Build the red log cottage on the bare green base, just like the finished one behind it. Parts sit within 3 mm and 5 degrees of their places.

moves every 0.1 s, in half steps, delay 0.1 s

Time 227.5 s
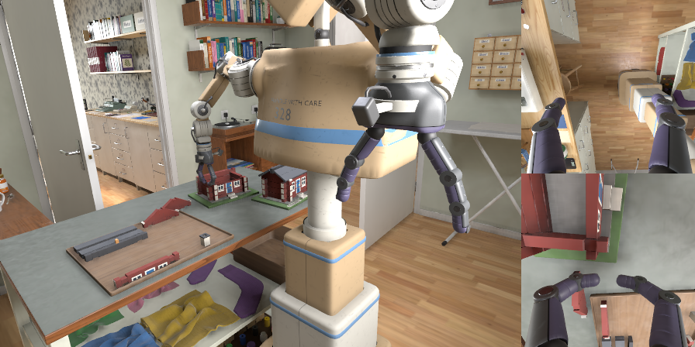C517 R440620598499600499564501423022t500481630i500519630e473506610 L544545353500600500428500570126t500575646i500426647e543472406

R481508390498498501500e439532481
R484508391499496498500e427532472
R484508391499496498500
R481510388
R481510388500498500500
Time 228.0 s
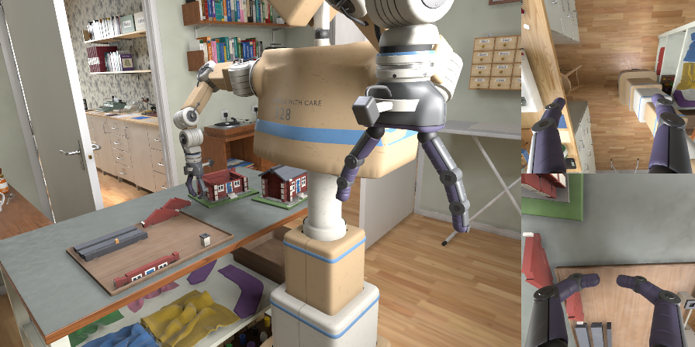C517 R434624569499600499566500425022t500481630i500519630e456513604 L544545354500600500428500570126t500575646i500426647e543472406

R483508389500496500500
R483510386
R483510389500498500500
R484508391500498500500
R484508388500498500500
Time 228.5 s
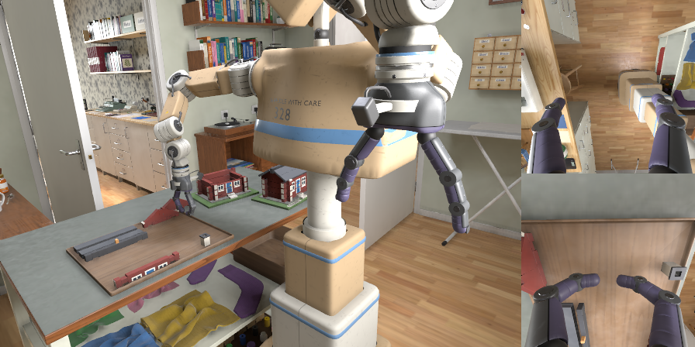C517 R429627539499600500567500426022t500481630i500519630e432519583 L543545353500600500428500570126t500575646i500426647e543472407

R483510386500498500500
R483510389500496500500e460516384
R483508389e470510384
R481508388500496500500
R483508389
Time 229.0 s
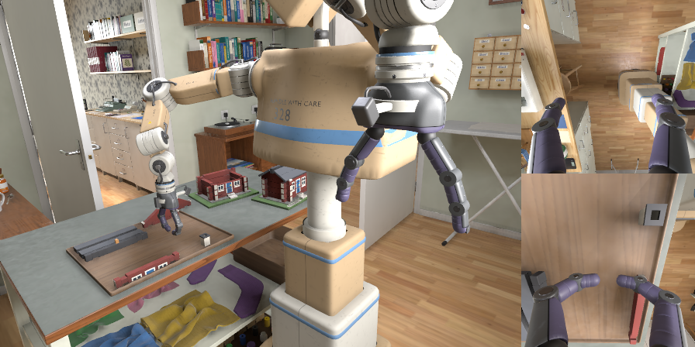C517 R424630510500600500569500428022t500481630i500519630e420524553 L543545353500600500428500570126t500575646i500426647e543472407

R484510391
R486510399498498501500
R489512418
R493512448500498500500
R498508479
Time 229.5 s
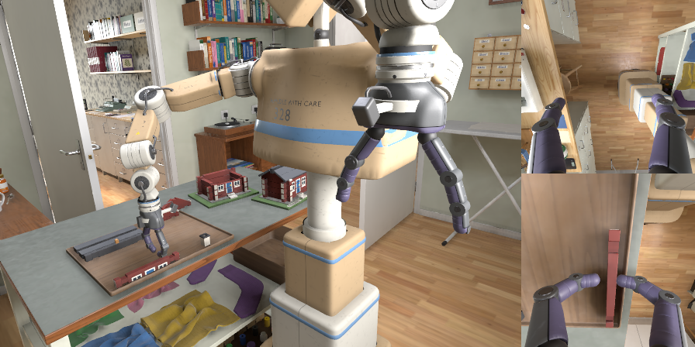C517 R419634484500600500570500429022t500481630i500519630e420529528 L544545353500600500428500570126t500575646i500426647e543472407

R500504494
hold
R501498502
hold
hold
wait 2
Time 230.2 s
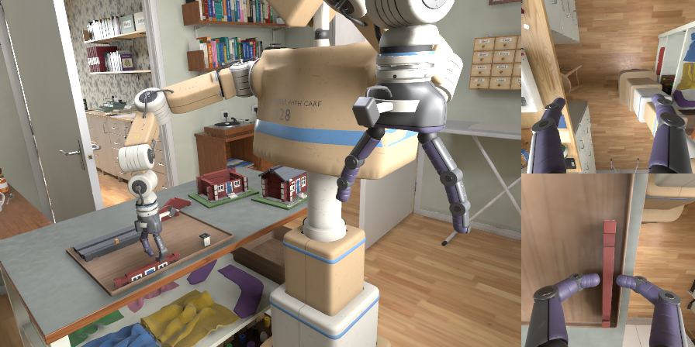C517 R419635483500600500571500429022t500481630i500519630e421530524 L544545353500600500428500570126t500575646i500426647e543472407

hold
hold
R501496502
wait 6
R503500503
R503506503
R503514500498500501500
R503518500
R503514500498498501500
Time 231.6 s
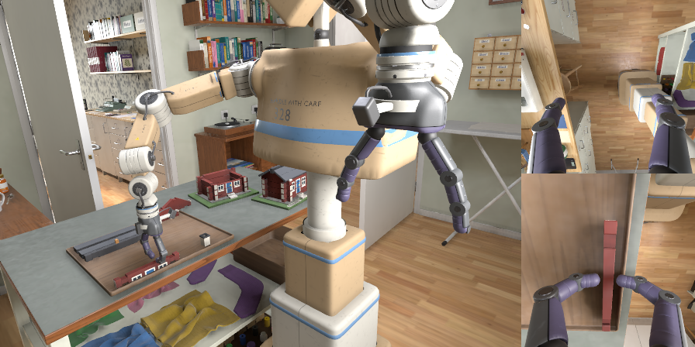C517 R419638483500600500571500429022t500481630i500519630e421531524 L544545353500600500428500570126t500575646i500426647e543472407

R503508500
hold
R501498502
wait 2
Rt500505500i500495500
hold
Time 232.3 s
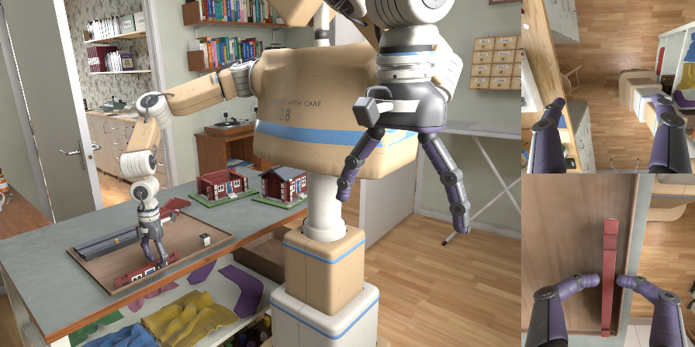C517 R419640483500600499571500430022t500481630i500519630e422533524 L544545353500600500428500570126t500575646i500426647e543472407

Rt500505500
Rt500503500i500495500
Rt500500499i500496498
Rt500505496i500489494
Rt500510493i500483489
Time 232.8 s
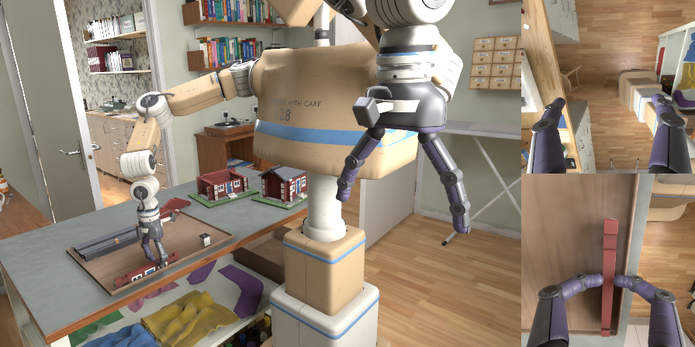C517 R419640483500600499571500430013t500485630i500514631e422533524 L544545353500600500428500570126t500575646i500426647e543472407

Rt500511493i500483489
Rt500512493i500482489
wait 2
R503490500i500481489
R503480503
R506466516
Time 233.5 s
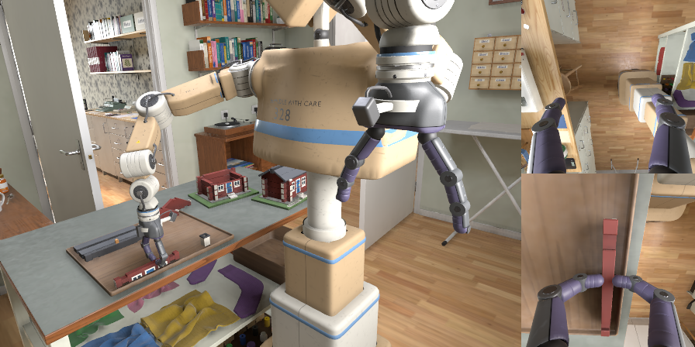C517 R419639483500600499571500430011t500486629i500513630e422533524 L544545353500600500428500570126t500575646i500426647e543472407

R513456534e486466533
R522460563500502500500
R529470588502504499500
R535478604
R536482608499502498500
